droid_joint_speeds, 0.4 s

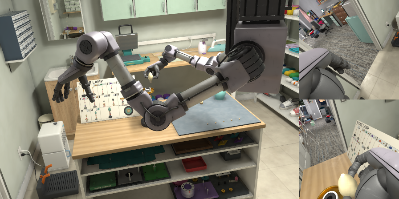R joints 35 35 70 70 -73 14, 633 -408 302, 3 73 -69, 99 -12 -8, 16, tips 15 24 108, 23 65 110, 5 45 63, -12 43 56, -28 40 51. L joints 57 26 95 27 -114 2, 593 425 535, 0 0 -100, -100 0 0, 96, tips 15 12 123, 26 -105 124, 5 -106 125, -16 -106 122, -40 -102 103. Torso joints 801. Base. Camera 27 1156 901, 34 -85 -41, -94 -34 -8

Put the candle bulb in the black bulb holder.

[0.06, -0.02, -0.08, 0.03, -0.02, -0.04, 0.87, -0.001, -0.007, 0.001, 0.001, 0.010, 0.005, 0.000, 0.000, 0.000, 0.000, 0.000, 0.000, 0.000, 0.000, 0.000, 0.00, 0.00, 0.00, 0.00, 0.00, 0.00, 0.00, 0.000, 0.000, 0.000, 0.000, 0.000, 0.000, 0.000, 0.000, 0.000, 0.000, 0.000, 0.000, 0.000, 0.000, 0.000, 0.000, 0.000, 0.000, 0.000]
